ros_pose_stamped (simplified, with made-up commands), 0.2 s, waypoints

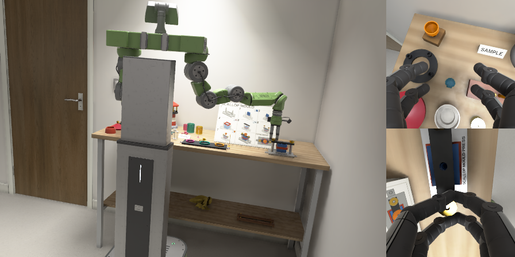R 346 -677 100, 0 0 -100, -100 3 0, 0, tips 21 1 142, 18 7 146, -18 11 146, -18 3 141. L 566 331 150, 52 15 -84, 24 -97 -3, 64, tips 18 40 147, 18 -40 146, -18 -40 146, -18 40 147. Base. Camera -1554 -535 544, 96 19 -22, 21 -97 8
right_pose: {position: {x: 0.3462, y: -0.6774, z: 0.1003}, orientation: {x: -0.696, y: 0.718, z: -0.002, w: 0.001}}
right_gripper: {position: 0.0000}
right_thumb: {thumb_x: 0.0208, thumb_y: 0.0007, thumb_z: 0.1423}
right_index: {index_x: 0.0184, index_y: 0.0071, index_z: 0.1463}
right_middle: {middle_x: -0.0184, middle_y: 0.0108, middle_z: 0.1463}
right_ring: {ring_x: -0.0184, ring_y: 0.0033, ring_z: 0.1412}
left_pose: {position: {x: 0.5660, y: 0.3310, z: 0.1496}, orientation: {x: -0.953, y: -0.110, z: -0.278, w: 0.047}}
left_gripper: {position: 0.0644}
left_thumb: {thumb_x: 0.0184, thumb_y: 0.0402, thumb_z: 0.1465}
left_index: {index_x: 0.0184, index_y: -0.0402, index_z: 0.1463}
left_middle: {middle_x: -0.0184, middle_y: -0.0400, middle_z: 0.1463}
left_ring: {ring_x: -0.0184, ring_y: 0.0399, ring_z: 0.1465}
base: {forward: 0.0000, left: 0.0000, turn_left: 0.000}

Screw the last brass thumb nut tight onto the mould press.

right_pose: {position: {x: 0.3516, y: -0.6785, z: 0.1021}, orientation: {x: -0.693, y: 0.721, z: -0.002, w: 0.001}}
right_thumb: {thumb_x: 0.0189, thumb_y: -0.0109, thumb_z: 0.1443}
right_index: {index_x: 0.0184, index_y: 0.0077, index_z: 0.1433}
right_middle: {middle_x: -0.0184, middle_y: 0.0084, middle_z: 0.1434}
right_ring: {ring_x: -0.0184, ring_y: -0.0087, ring_z: 0.1437}
left_pose: {position: {x: 0.5673, y: 0.3298, z: 0.1494}, orientation: {x: -0.953, y: -0.110, z: -0.278, w: 0.047}}
left_gripper: {position: 0.0646}
left_thumb: {thumb_x: 0.0184, thumb_y: 0.0404, thumb_z: 0.1465}
left_index: {index_x: 0.0184, index_y: -0.0402, index_z: 0.1462}
left_middle: {middle_x: -0.0184, middle_y: -0.0397, middle_z: 0.1463}
left_ring: {ring_x: -0.0184, ring_y: 0.0402, ring_z: 0.1466}
base: {forward: 0.0000, left: -0.0002, turn_left: 0.000}
